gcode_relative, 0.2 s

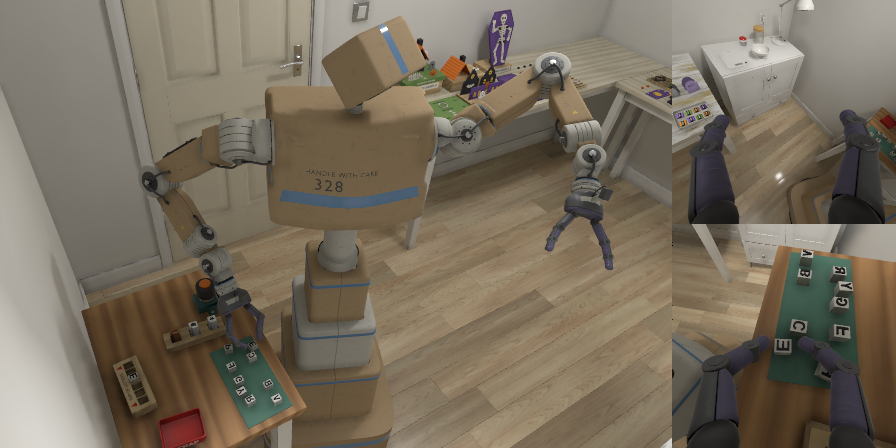R 241 -272 40, 61 37 -71, 52 -86 0, 32, tips 0 -25 146, 0 24 147. L 377 468 455, 81 -32 -50, -23 -95 23, 126, tips 0 75 146, 0 -74 147. Base. Camera 1097 -245 1229, -73 15 -66, 14 99 7

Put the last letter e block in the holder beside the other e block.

T1 G91 G1 X0.3 Y0.6 Z-9.9 A0.0 B0.0 C0.3 S32.4
